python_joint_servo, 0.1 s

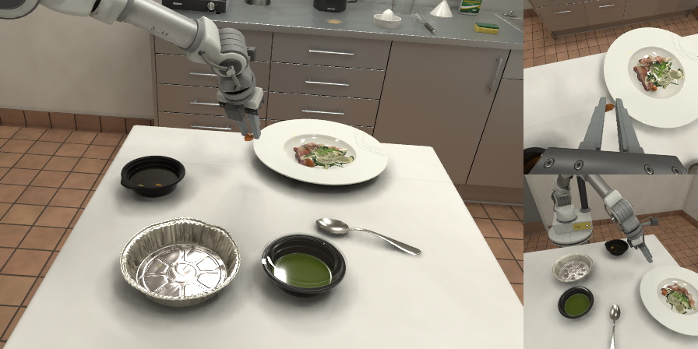R joints -19 44 10 74 24 42 119, 600 369 94, 18 51 -84, 94 -34 0, 17. Torso joints 275. Camera 622 -560 555, 1 85 -52, 100 3 7
arm.servo_j([-0.327, 0.770, 0.174, 1.290, 0.422, 0.727, 2.079])
arm.gripper.move(0.017)
torso.move(0.275)

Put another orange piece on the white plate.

arm.servo_j([-0.371, 0.774, 0.137, 1.309, 0.463, 0.595, 2.194])
arm.gripper.move(0.016)
